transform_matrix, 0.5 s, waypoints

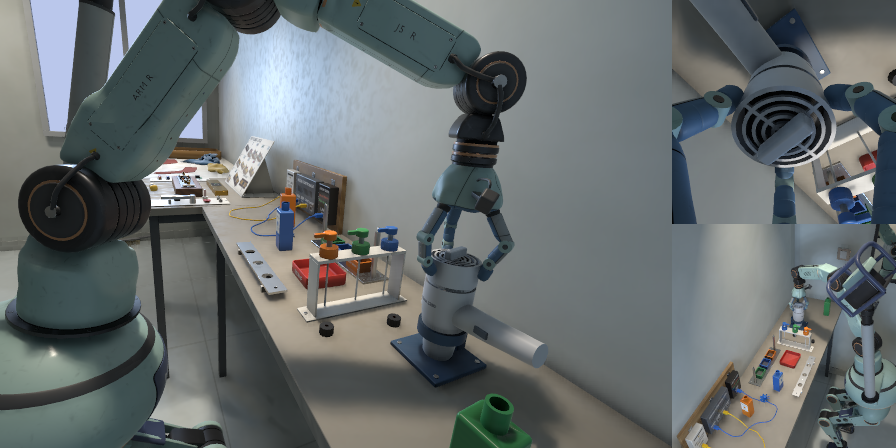R 446 -249 166, 0 0 -100, -45 89 0, 69, tips 0 -42 146, 37 21 146, -37 22 146. Base. Camera 61 -588 351, 44 85 -28, 89 -44 8
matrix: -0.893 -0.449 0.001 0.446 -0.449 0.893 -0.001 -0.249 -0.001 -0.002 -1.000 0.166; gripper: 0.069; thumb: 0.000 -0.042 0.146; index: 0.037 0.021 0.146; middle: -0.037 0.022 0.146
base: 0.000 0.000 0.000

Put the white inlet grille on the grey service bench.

matrix: -0.730 -0.684 0.002 0.447 -0.684 0.730 -0.001 -0.249 -0.001 -0.002 -1.000 0.171; gripper: 0.054; thumb: 0.000 -0.004 0.130; index: -0.009 -0.006 0.119; middle: 0.010 -0.006 0.118
